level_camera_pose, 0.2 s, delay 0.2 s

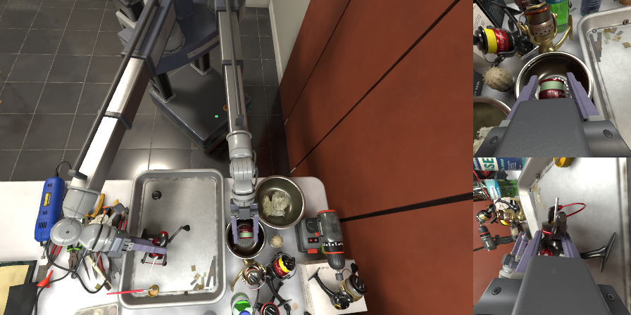R -186 715 -12, 80 58 -16, -51 80 31, 36. L 75 730 14, 10 64 -76, -99 9 -5, 52. Camera 768, 6 93 37, 100 -6 0
R454679247580558484449580531036 L519682254510564424401509495052

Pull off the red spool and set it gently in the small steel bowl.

R454679247580557483449580531050
